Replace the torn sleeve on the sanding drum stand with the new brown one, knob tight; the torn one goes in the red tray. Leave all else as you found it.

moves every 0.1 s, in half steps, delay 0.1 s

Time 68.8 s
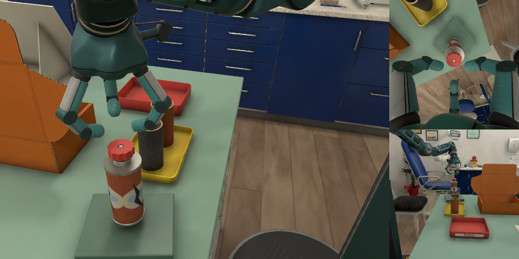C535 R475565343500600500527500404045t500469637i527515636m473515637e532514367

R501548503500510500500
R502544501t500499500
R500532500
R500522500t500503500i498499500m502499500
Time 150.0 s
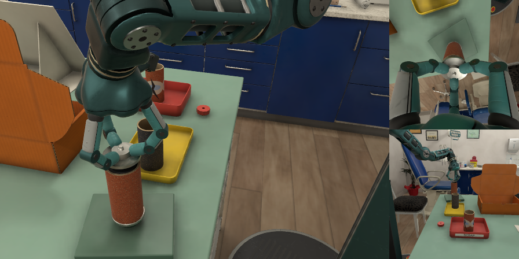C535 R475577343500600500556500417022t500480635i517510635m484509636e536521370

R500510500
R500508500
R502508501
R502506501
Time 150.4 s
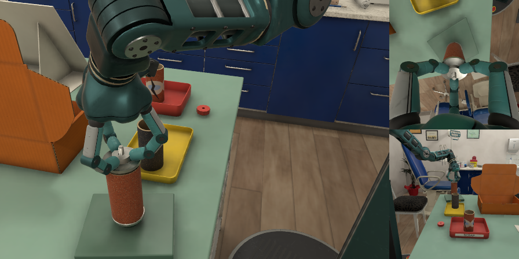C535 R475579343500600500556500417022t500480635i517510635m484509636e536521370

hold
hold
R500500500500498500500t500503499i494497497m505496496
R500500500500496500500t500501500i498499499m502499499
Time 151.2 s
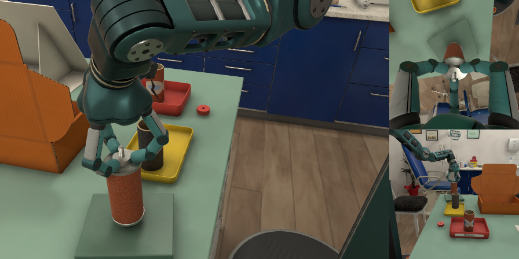C535 R475580343500600500558500418026t500479636i519511636m482510636e537521370

Rt500494500i505503500m494503500
Rt500492501i509505500m492505500
Rt500493500i507504500
Rt500496500
R502498501t500497500
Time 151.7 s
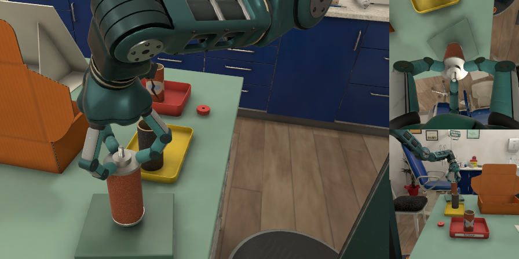C535 R475580343500600500558500418042t500471636i526515636m475514636e537521370

R502488501t500499501
R500476500
R500458500
R501444505
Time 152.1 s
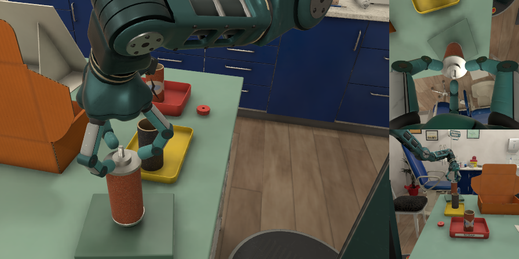C535 R475577343500600500558500418046t500468637i527516636m474515636e537521370

R507444523499500502500
R515452546
R524466573499500502500
R530480590498500503500
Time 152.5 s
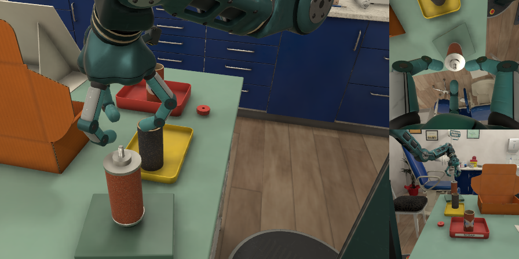C535 R476566348499600499558500418046t500468637i527516636m474515636e538524373

R534500599
R536514600501500503500
R533526597501502503500
R532534594
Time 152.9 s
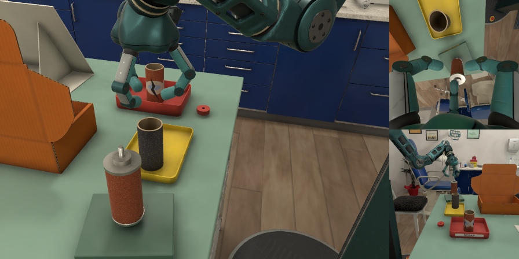C535 R483565368496600498558501418046t500468637i527516636m474515636e547536386

R532540591502502501500
R532544591502504501500
R533548589502506501500
R532552587502506501500
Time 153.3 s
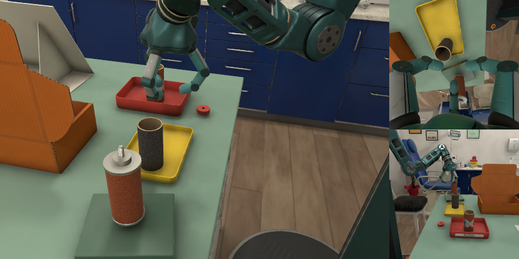C535 R490573388495600498556502417046t500468637i527516636m474515636e558544398

R530552586503504499500
R530552586503506499500
R530552586503506499500
R532552587503506499500
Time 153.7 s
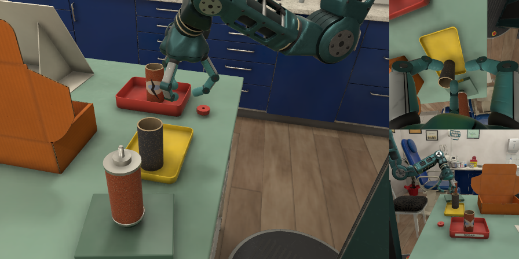C535 R497584407495600499553502415046t500468637i527516636m474515636e570548406

R532552587501508498500
R531550588501508498500
R531546588502510497500
R531544588502510497500
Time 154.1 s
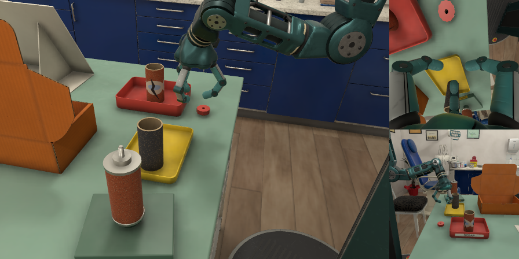C535 R504595426496600500548501412046t500468637i527516636m474515636e579549410

R530538583502508497500
R524532573499508497500
R517520554501506498500
R510510534501504498500
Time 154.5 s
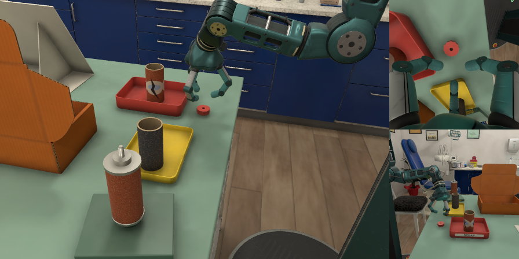C535 R510604443499600499542500409046t500468637i527516636m474515636e582549411

R505504515
hold
R500500500
hold
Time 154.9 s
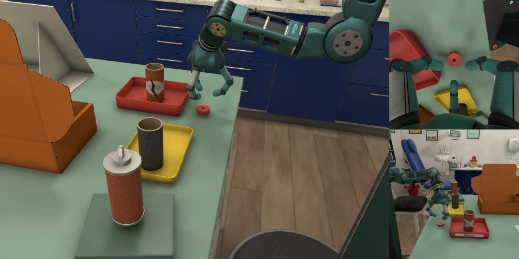C535 R511605448500600499541499409046t500468637i527516636m474515636e581549411

hold
R500510500i499499500m501499500
R500520500t500503499i496498499m504498499
R500536500t500500499i499499500m501499500
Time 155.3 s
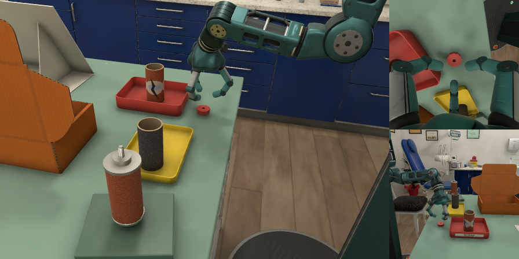C535 R511607448500600500541500409045t500468637i527516636m474515636e581549411

R500548500t500500499i500500501m499501501
R500550500t500499500
R500540500
R500528500
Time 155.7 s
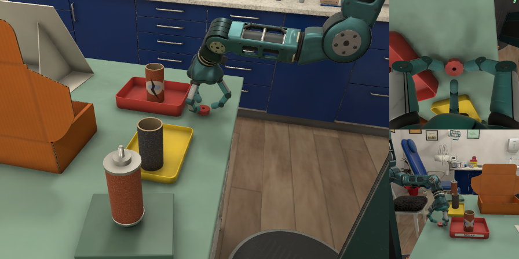C535 R511616448500600500541500409044t500469636i526515637m474515637e581549411

R500518500t500501501i497498500m503498500
R501510498500502500500t500507501i495497500m505497500
R500504500500504500500t500509500
R500500500t500505500i495497500m505497500
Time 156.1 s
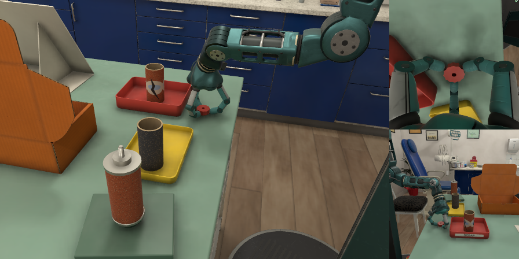C535 R511620448500600500540500408037t500473637i523513637m477513637e580549412

R500500500500502500500t500500498i497498498m503499498
Rt500502497i493496496m507496496
Rt500506495i490494493m510494493
R500498500t500507496i489494493
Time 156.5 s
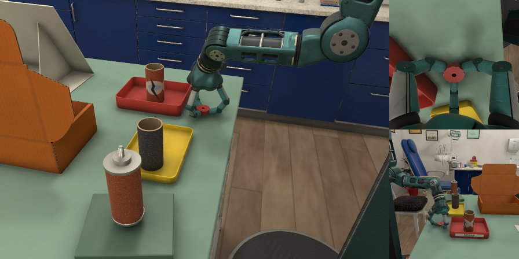C535 R511620448500600500539500408034t500474636i522513636m478513636e580549412

R500488500
R501478498
R501476491502496501500
R498478476502490501500
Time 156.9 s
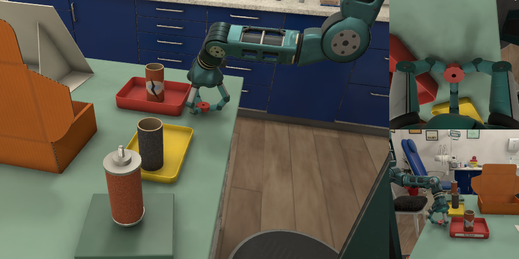C535 R511617448500600500539500408033t500474635i521512636m479512636e580549412

R496472451501482503500
R492460428500472504500
R490452412501466503500
R486446406501462503500
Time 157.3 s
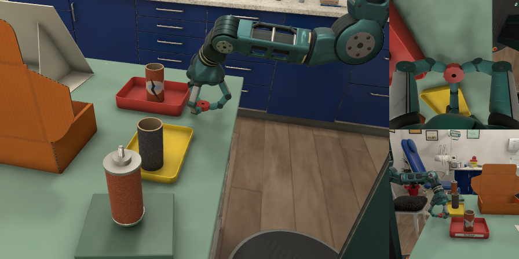C535 R510610436498600501553502415033t500474635i521512636m479512636e585549410

R484442406500462504500
R481440407500462504500
R477436409499462502500
R473434412497462501500
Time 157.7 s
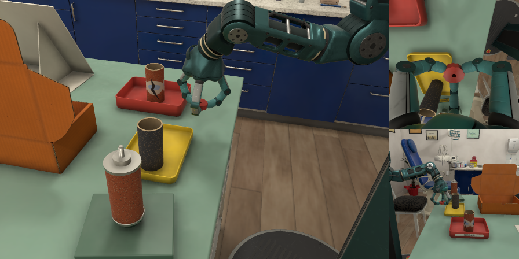C535 R507597416494600501575505434033t500475635i521512636m479512636e588549410

R471432413497460501500
R466432412499460502500
R464432416500462500500
R461432416498462499500
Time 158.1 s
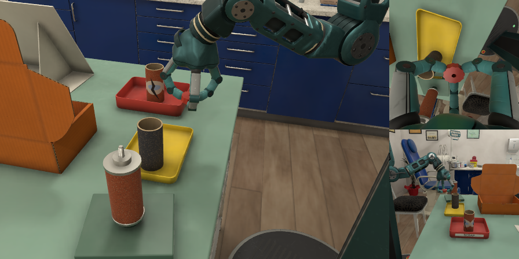C535 R500583397493600500590506458033t500475635i521512636m479512636e581549408

R457436416499462497500
R452440416501462498500
R452448413501462498500
R449456409501462498500
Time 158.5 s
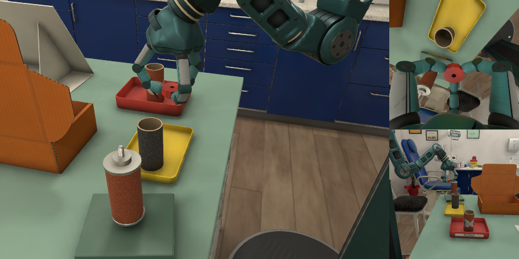C535 R491569379495600499599505485033t500475635i521512636m479512636e565546401

R449470406499462497500
R451484403499462497500
R456500402502462497500
R460514406502464497500
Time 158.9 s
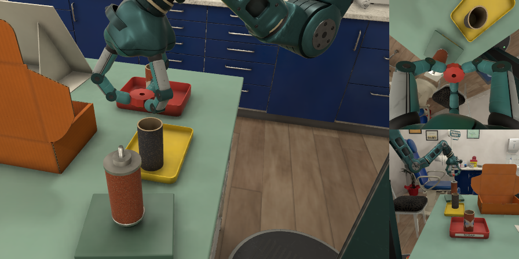C535 R480564358498600499599502514033t500474635i521512636m479512636e551539391

R472520425499472497500t500505498m510494494
R484522449498480499500
R492522474
R498518492
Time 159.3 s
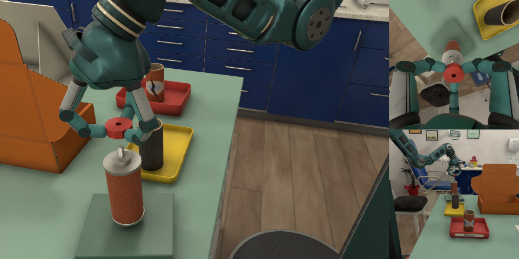C535 R475568344501600500595499533033t500474636i521512636m479512635e544533383

R502512501500500500500
hold
R500500500499500502500
hold
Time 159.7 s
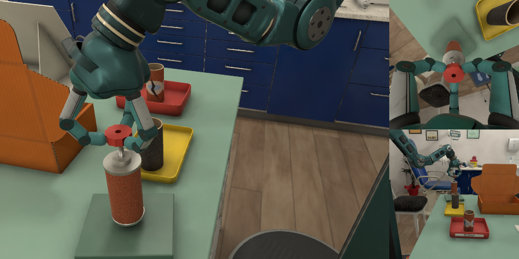C535 R475570343500600500594500533033t500474636i521512636m479512635e544533383

hold
hold
R502502501
R502504501
R502506501
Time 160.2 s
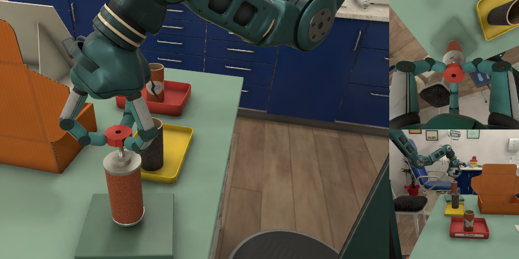C535 R475570343500600500595500533033t500474636i521512636m479512635e544533383

R500508500
R500510500
R500510500
R502510501
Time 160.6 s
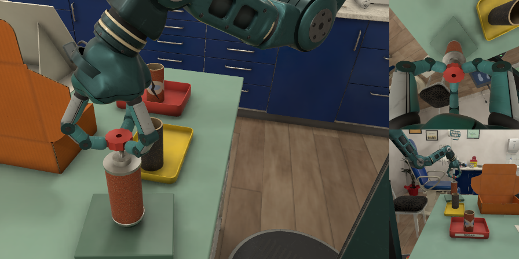C535 R475572343500600500595500533033t500474636i521512636m479512635e545534383

R502510501
R500512500
R498510499
R500508500
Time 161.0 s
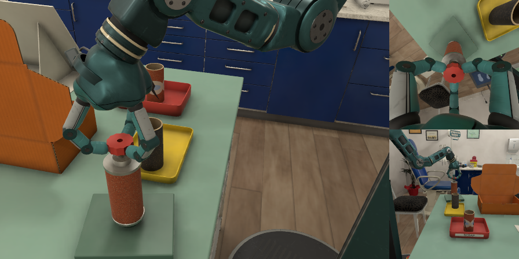C535 R475575343500600500595500533033t500474636i521512635m479512635e545534383

R500508500
hold
hold
R500502500501546498500
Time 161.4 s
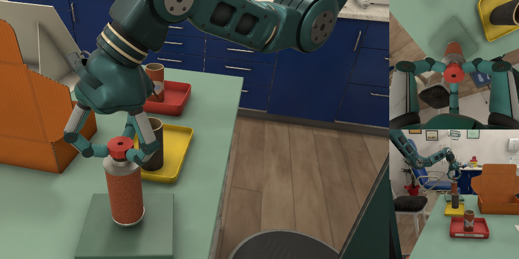C535 R475576343500600500595500533033t500474636i521512635m479512635e546534384

R500502500501592498500
R500502500500610500500
R500502500500612500500
R500502500500612500500
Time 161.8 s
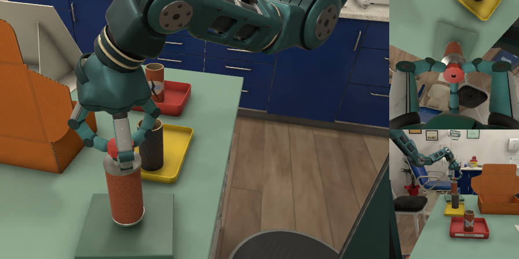C535 R475576343500600499595500470033t500474636i521512635m479512635e544531379

R500502500500610500500
R500502500501612498500i491494495m509494495
R500500500501604498500t500504498i493495496m507495496
R499498502503568499500t500501500i498498499m503498499
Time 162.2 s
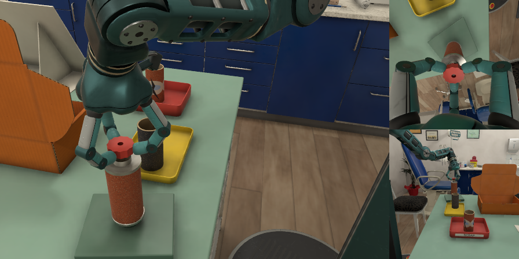C535 R475576343500600499542499409033t500474635i521512635m479512635e536520370

R499496502502528501500t500499500i501500500m500500501
R499496502t500499500m499500500
R499498502498490499500t500498499i501500499m499501499
R497498501498450499500
